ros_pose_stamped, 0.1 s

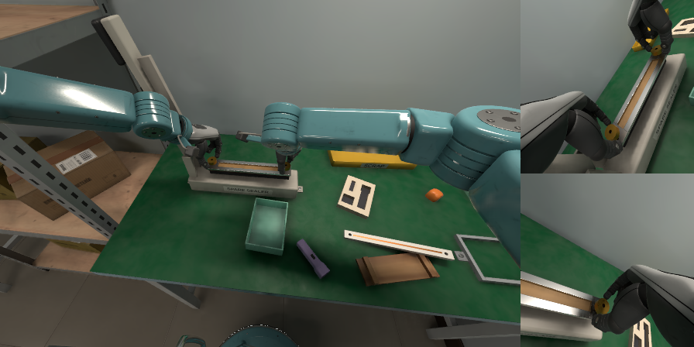R 549 -49 111, 0 1 -100, 90 -44 0, 20, tips 15 22 125, 15 71 125, 6 44 74. L 560 166 110, 0 0 -100, -90 44 0, 20, tips 15 -23 124, 15 -71 126, 6 -44 74. Base. Camera 157 4 514, 66 3 -75, 5 -100 0
right_pose: {position: {x: 0.5491, y: -0.0491, z: 0.1111}, orientation: {x: -0.848, y: -0.529, z: -0.001, w: 0.003}}
right_gripper: {position: 0.0200}
right_thumb: {thumb_x: 0.0150, thumb_y: 0.0222, thumb_z: 0.1246}
right_index: {index_x: 0.0150, index_y: 0.0709, index_z: 0.1251}
right_middle: {middle_x: 0.0063, middle_y: 0.0437, middle_z: 0.0741}
left_pose: {position: {x: 0.5600, y: 0.1663, z: 0.1099}, orientation: {x: 0.528, y: -0.849, z: -0.002, w: 0.001}}
left_gripper: {position: 0.0196}
left_thumb: {thumb_x: 0.0152, thumb_y: -0.0229, thumb_z: 0.1243}
left_index: {index_x: 0.0148, index_y: -0.0713, index_z: 0.1257}
left_middle: {middle_x: 0.0061, middle_y: -0.0436, middle_z: 0.0739}
base: {forward: 0.0000, left: 0.0000, turn_left: 0.000}

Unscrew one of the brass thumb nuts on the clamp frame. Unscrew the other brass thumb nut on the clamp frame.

right_pose: {position: {x: 0.5490, y: -0.0494, z: 0.1106}, orientation: {x: -0.873, y: -0.487, z: 0.001, w: -0.001}}
right_gripper: {position: 0.0194}
right_thumb: {thumb_x: 0.0152, thumb_y: 0.0227, thumb_z: 0.1243}
right_index: {index_x: 0.0149, index_y: 0.0705, index_z: 0.1252}
right_middle: {middle_x: 0.0062, middle_y: 0.0434, middle_z: 0.0741}
left_pose: {position: {x: 0.5613, y: 0.1664, z: 0.1107}, orientation: {x: 0.487, y: -0.873, z: -0.002, w: 0.001}}
left_gripper: {position: 0.0198}
left_thumb: {thumb_x: 0.0153, thumb_y: -0.0235, thumb_z: 0.1243}
left_index: {index_x: 0.0146, index_y: -0.0716, index_z: 0.1250}
left_middle: {middle_x: 0.0061, middle_y: -0.0438, middle_z: 0.0744}
base: {forward: -0.0001, left: 0.0000, turn_left: 0.000}
